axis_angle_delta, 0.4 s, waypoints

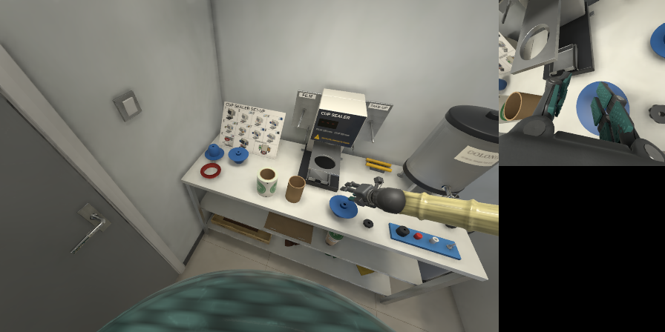R 666 -418 162, 68 10 -72, -48 -68 -55, 47. Base. Camera 131 5 846, 70 5 -72, 7 -100 0

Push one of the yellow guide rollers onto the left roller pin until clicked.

position: -3.2 -7.6 0.9; rotation: 0.73 -0.01 -0.69 19.5; gripper: 3.6
base: 0.0 0.0 0.0
